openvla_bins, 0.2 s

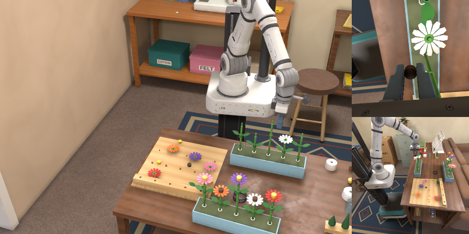R 433 29 1771, 2 80 59, -33 56 -75, 17. Base. Camera 1279, -3 -81 -58

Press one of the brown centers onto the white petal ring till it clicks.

139 138 109 128 128 128 18 128 128 128
